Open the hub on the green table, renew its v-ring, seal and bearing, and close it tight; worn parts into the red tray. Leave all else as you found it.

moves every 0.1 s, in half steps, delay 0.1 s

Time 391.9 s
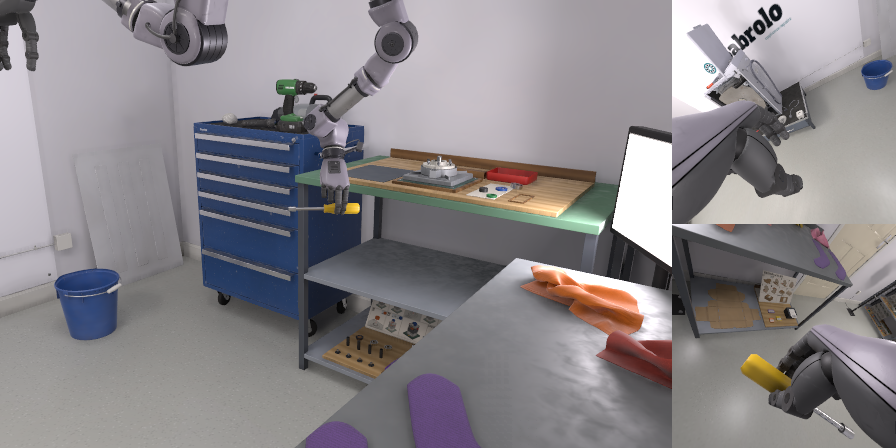C517 R504594614498598520510520403022t515522624i521559627m505559625r488543556l472540551e539484590 L348501517500600500595500469054t515488625i524418625m505419625r489460566l473462559e442489495

R414430532488538504500 L544522421500500498500
R412430535488538504500t507542482i498478491m500481489 L543522419
R410430535490540503500 L543522419
R412430533490540503500 L543522419
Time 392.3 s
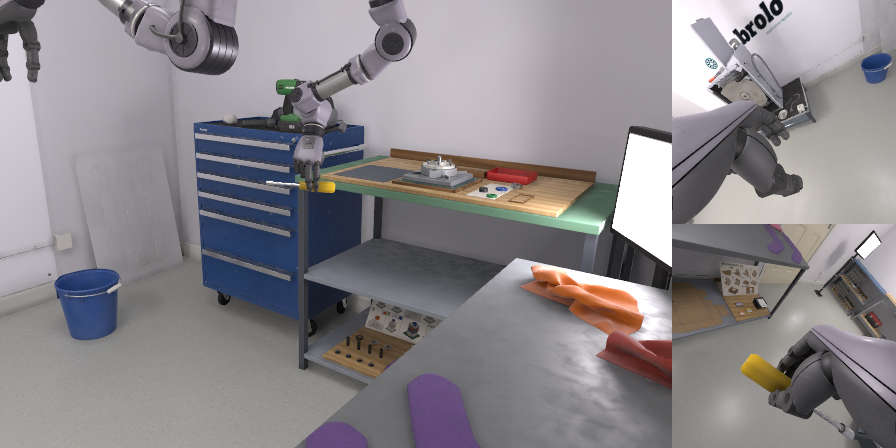C517 R486580620500599513483512402022t515522624i521559627m505559625r488543556l472540551e539483600 L358506500500600500595500469054t515488625i524418625m505419625r489460566l473462559e451492471

R414432532488538504500 L540522426
R411432527488538504500 L524512454
R408434521488540504500 L510504484
R404436509485538506500 L500500500
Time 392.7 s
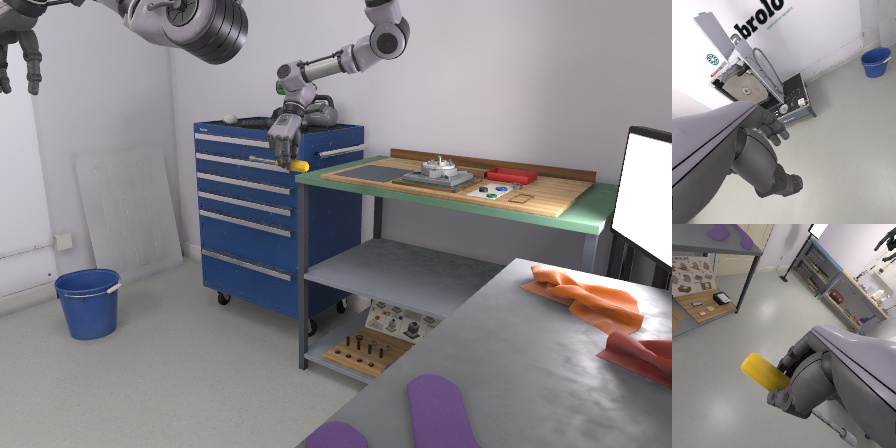C517 R467565626501600505455505411022t517522624i521559627m505558625r488543556l472540551e536481609 L366510486500600500595500469054t515488625i524418625m505419625r489460566l473462559e459485444

R406442495479534511500
R408450477474526518500t504542482m500482490
R410458466469520523500
R409462454467516525500
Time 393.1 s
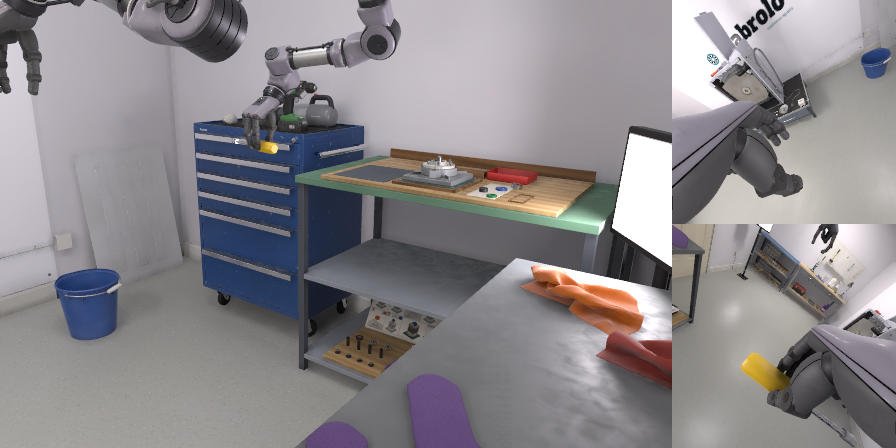C517 R447553625494599491435489425022t517522624i521559627m505558625r488543556l472540551e530482613 L366510486500600500595500469054t515488625i524418625m505419625r489460566l473462559e459485444

R410466446467516525500
R413470441467516523500
R416470445469516523500
R412468446469516523500
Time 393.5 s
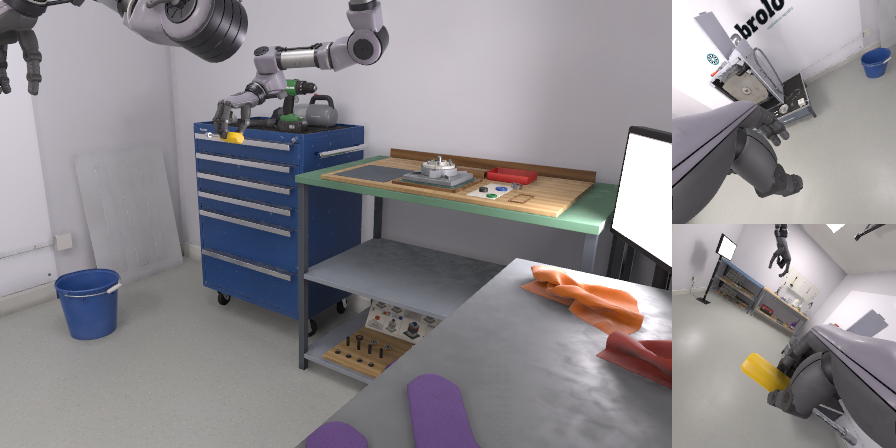C517 R427545613475592469431461439022t516522624i521559627m505558625r488543556l472540551e522486610 L366510486500600500595500469054t515488625i524418625m505419625r489460566l473462559e459485444

R413470443467516523500
R413470441467516523500t503542482
R415472443469516523500
R413472443469516523500
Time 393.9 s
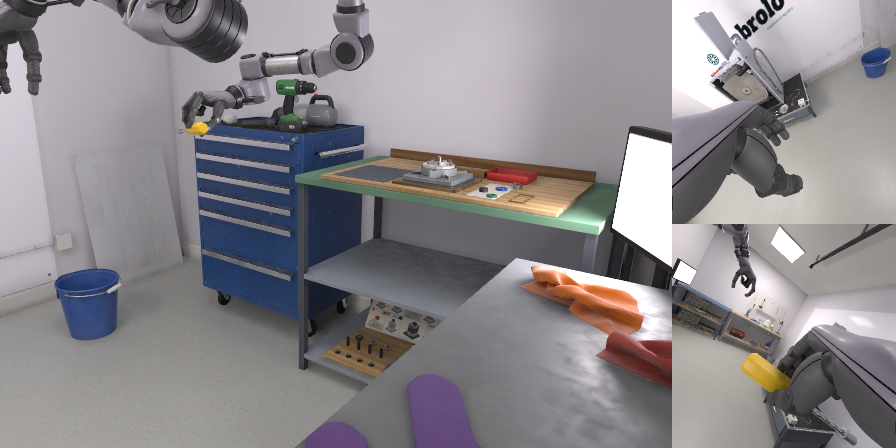C517 R408538600456577453434437460022t516522624i521559627m505558625r488543556l472540551e511490602 L366510486500600500595500469054t515488625i524418625m505419625r489460566l473462559e459485444

R413472443469516523500
R411470442469516523500
R413470441469516523500
R413472441469516523500
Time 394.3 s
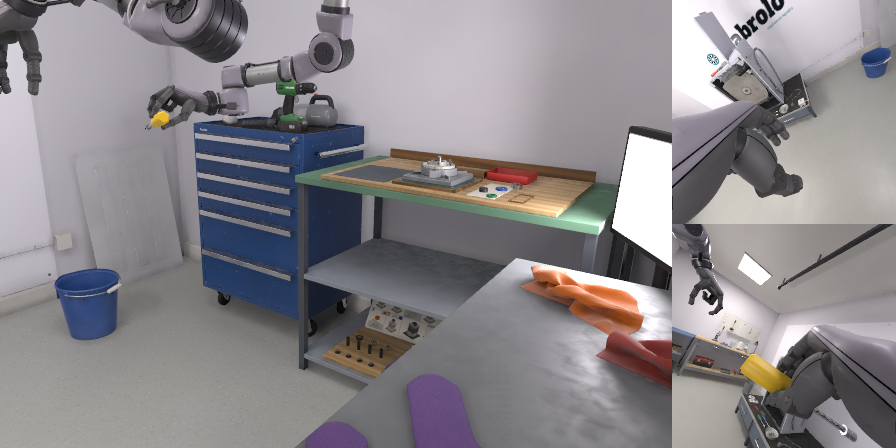C517 R389532588439556444442420483022t515522624i521559627m505559625r488543556l472540551e498491594 L366510486500600500595500469054t515488625i524418625m505419625r489460566l473462559e459485444

R418474445471516522500
R449482467482510513500
hold
hold
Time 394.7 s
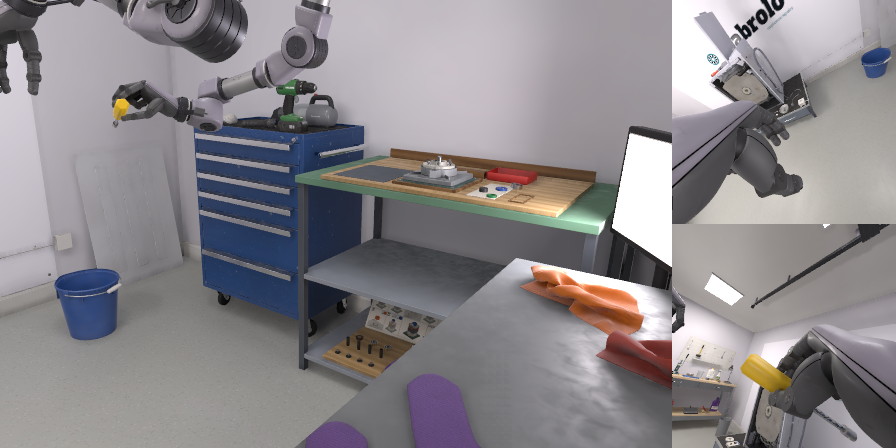C517 R372525577427535442454412506022t515522624i521559627m505559625r488543556l472540551e483490589 L365510486500600500595500469054t515488625i524418625m505419625r489460566l473462559e459485444

R502502502500500500500
hold
hold
hold
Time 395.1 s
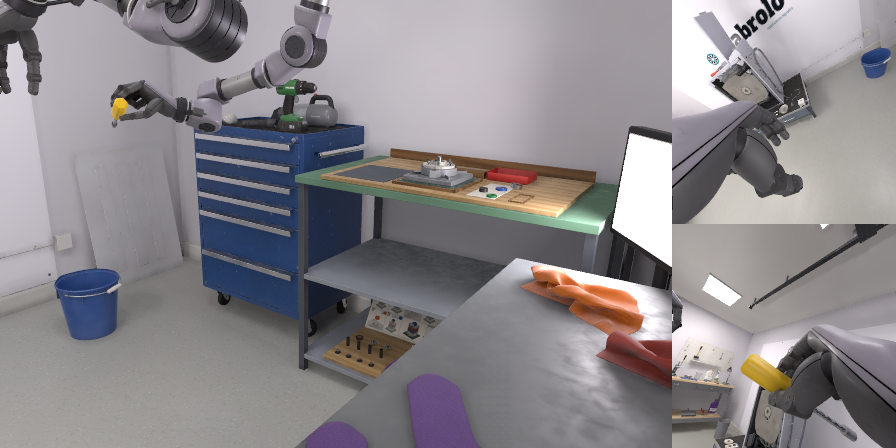C517 R372526577426534442454412506022t515522624i521559627m505559625r488543556l472540551e483490589 L366510486500600500595500469054t515488625i524418625m505419625r489460566l473462559e459485444

B501500498
B502500494
B503499489
B505498484
B507498480
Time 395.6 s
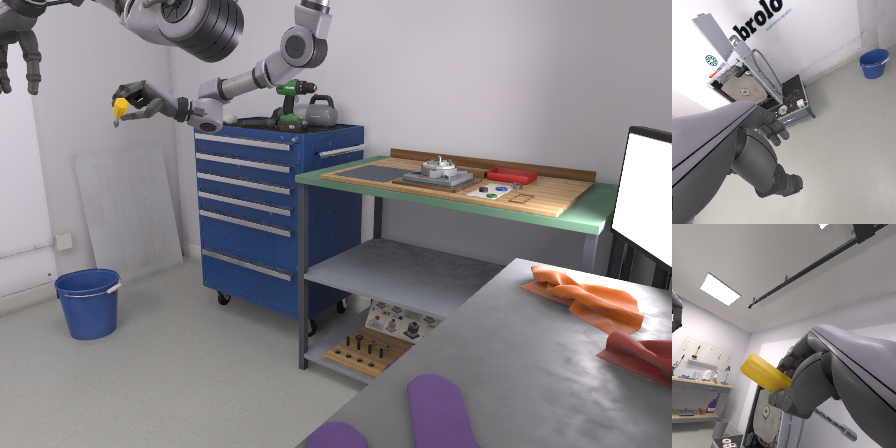C517 R372526579426534443454412507022t515522624i521559627m505559625r488543556l472540551e484490589 L364510488500600500594500467054t515488625i524418625m505419625r489460566l473462559e457485445

B508498475
B509498471
B511498467
B512497463
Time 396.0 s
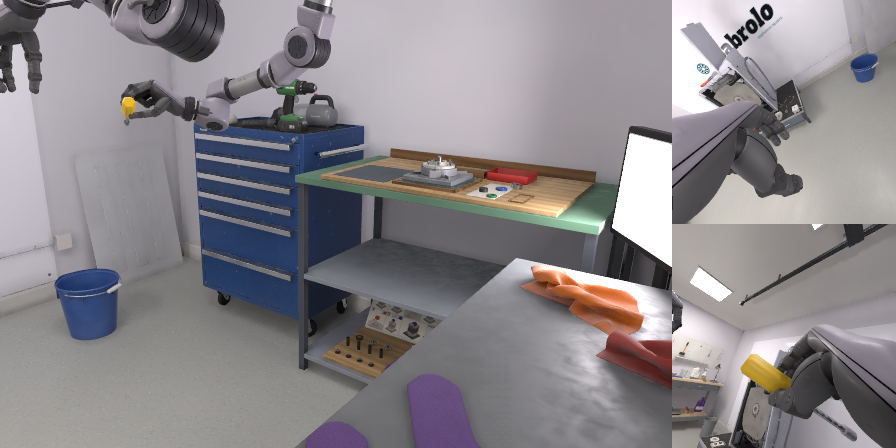C517 R374526590422534448454412510022t515522624i521559627m505559625r488543556l472540551e485490592 L359510500501600500592500460054t515488625i524418625m505419625r489460566l473462559e448485450

B513496458
B515496454
B516496450
B517495446
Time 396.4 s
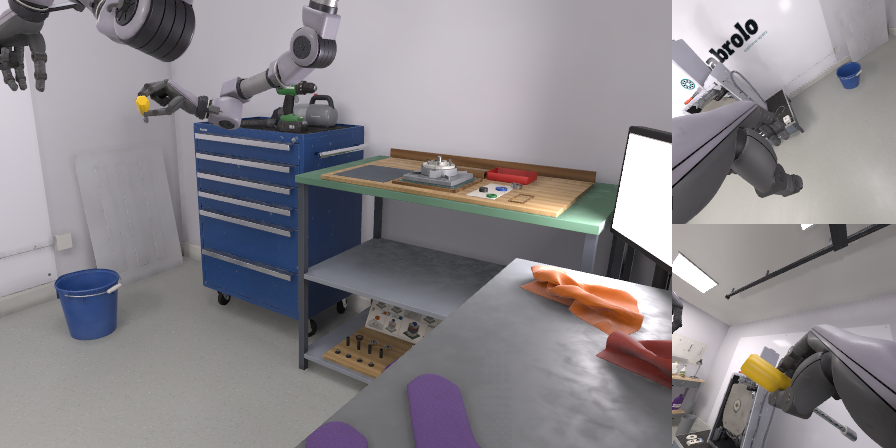C517 R378526607416535458456412515022t515522624i521559627m505559625r488543556l472540551e489490596 L353510519501600500587499450054t515488625i524418625m505419625r489460566l473462559e435485459

B518495443
B519495440
B520495437
B521494434
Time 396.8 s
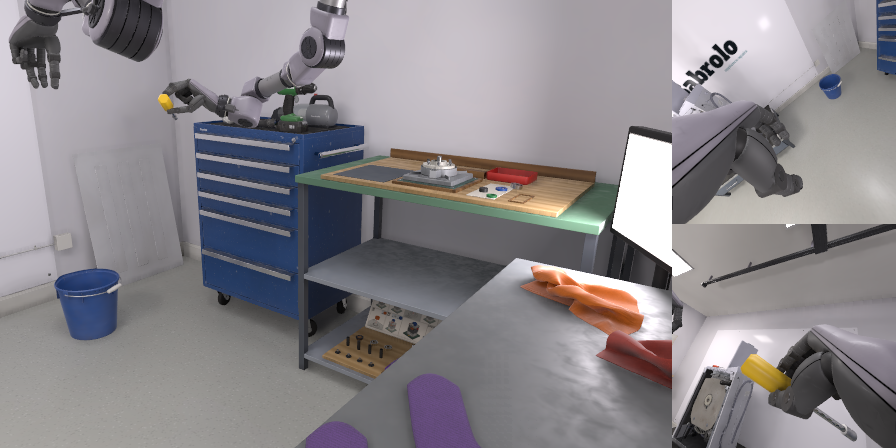C517 R387526630410535473459412523022t515522624i521559627m505559625r488543556l472540551e495490600 L347510548500600500577499436054t515488625i524418625m505419625r489460566l473462559e418485475

B522493431
B524493427
B524493425
B525493422
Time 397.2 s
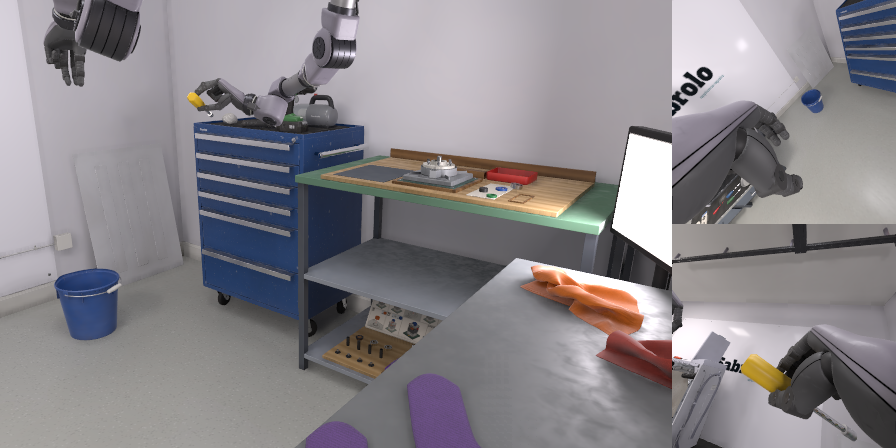C517 R403526656407535492465412531022t515522624i521559627m505559625r488543556l472540551e502490604 L348510583500600500562499422054t515488625i524418625m505419625r489460566l473462559e402485497

B525492420
B526492418
B527492416
B527492415
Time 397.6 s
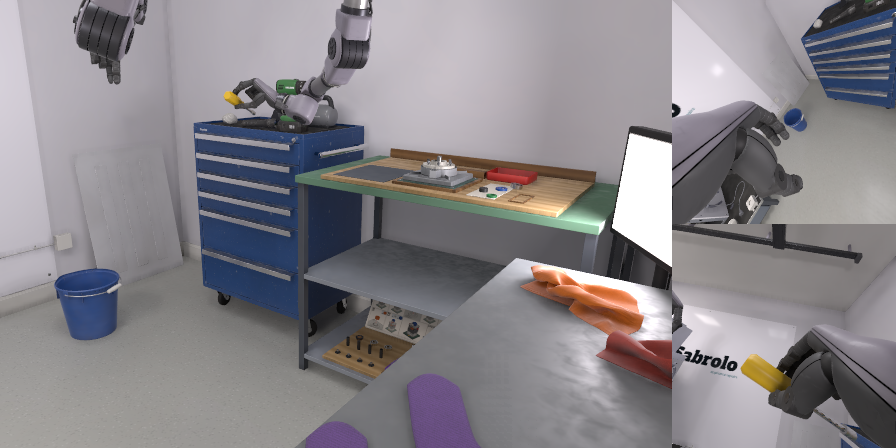C517 R428526680407535514473412538022t515522624i521559627m505559625r488543556l472540551e512490607 L357510623500600499542499409054t515488625i524418625m505419625r489460566l473462559e390485526

B527492414
B528491412
B528491413
B528491411
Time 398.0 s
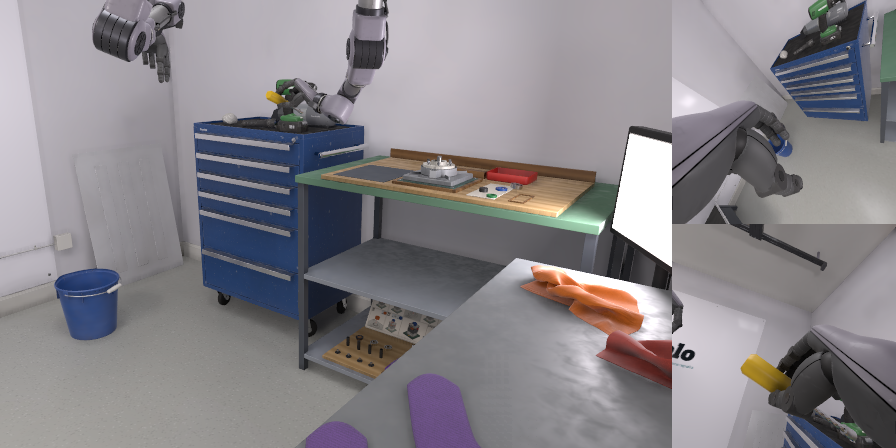C517 R460526700414535537483412544022t515522624i521559627m505559625r488543556l472540551e523490608 L377510662500600499518499402054t515488625i524418625m505419625r489460566l473462559e384485561

B528492410
B528492411
B529491410
Ri498479491 B529491410
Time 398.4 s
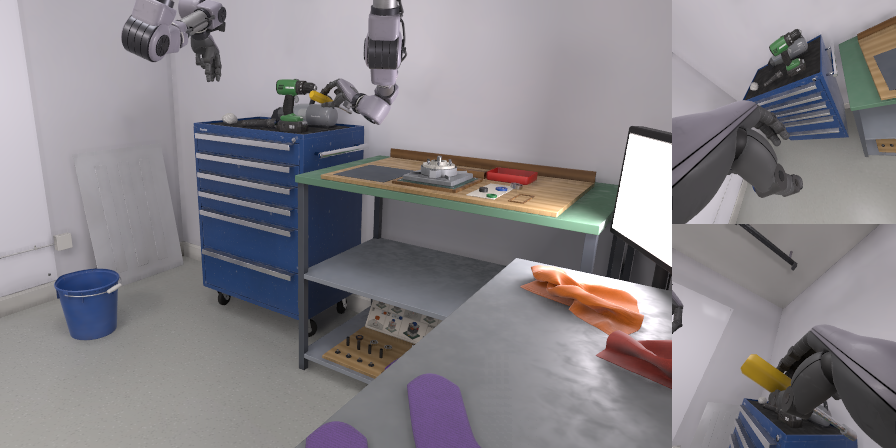C517 R497526710426535558495412547022t515522624i521559627m505559625r488543556l472540551e534490605 L407510696500600499492499400054t515488625i524418625m505419625r489460566l473462559e388485596

B528491413
B527492414
B526492415
B526492416
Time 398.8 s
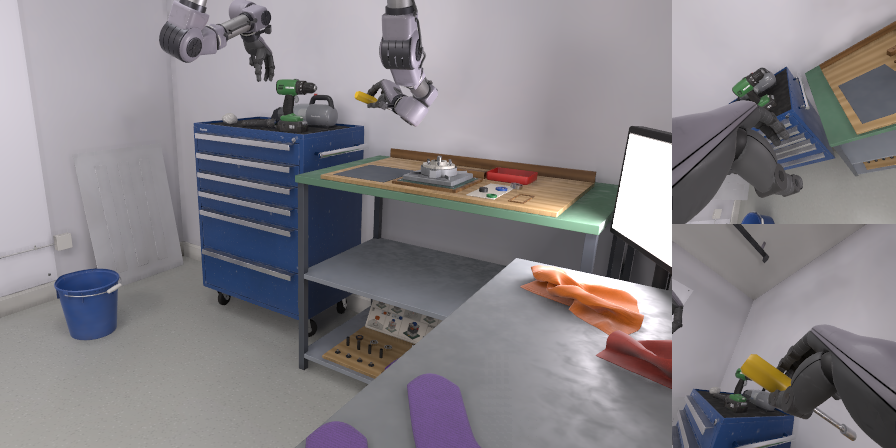C517 R537526711444535575508412546022t515522624i521559627m505559625r488543556l472540551e544490600 L445510721500600499466499406054t515488625i524418625m505419625r489460566l473462559e401485629

B526492418
B527492417
B525493422
B525493423
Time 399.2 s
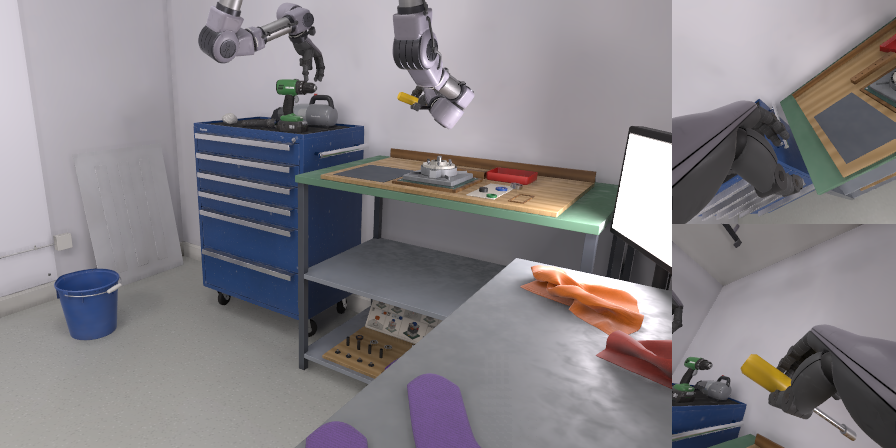C517 R572526702464535587519412543022t515522624i521559627m505559625r488543556l472540551e552490592 L486510734500600500444499417054t515488625i524418625m505419625r489460566l473462559e420485656

B524493425
B523493428
B521493432
B521494435
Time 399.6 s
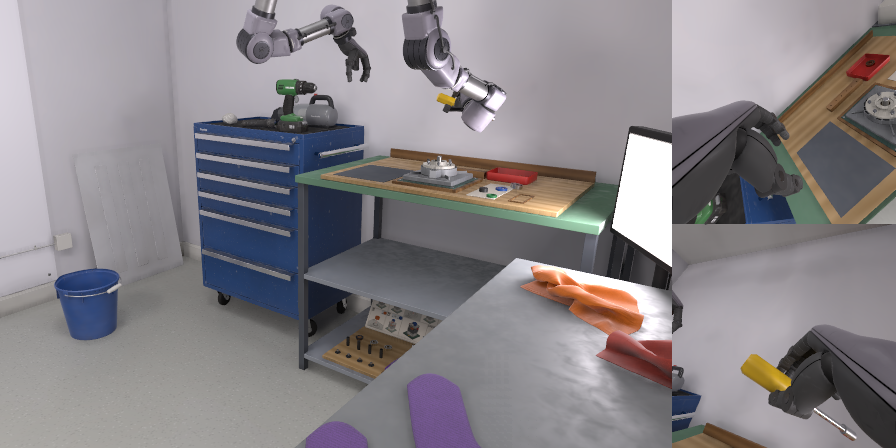C517 R602526687485535593528412538022t515522624i521559627m505559625r488543556l472540551e558490584 L525510737500600500426499432054t515488625i524418625m505419625r489460566l473462559e443485676

B520495437
B519495440
B518495444
B517495447
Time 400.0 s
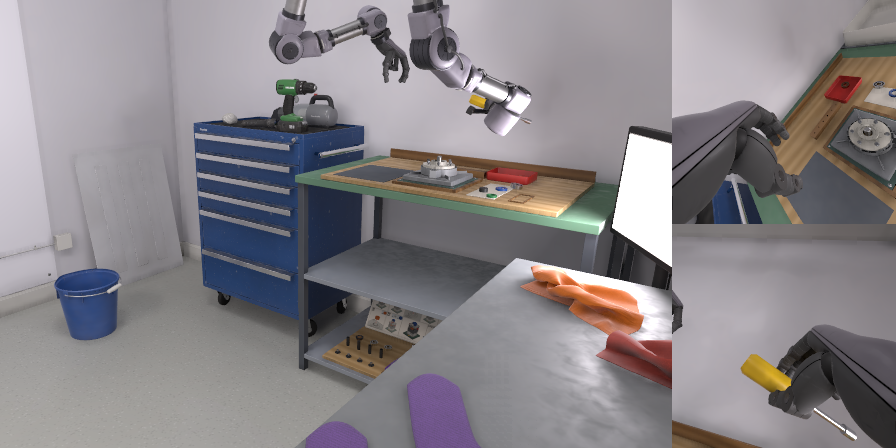C517 R623526670502534594534412532022t515522624i521559627m505559625r488543556l472540551e560490577 L557510733500600500415499447054t515488625i524418625m505419625r489460566l473462559e465485688

B516496450
B514496454
B513497460
B512497464
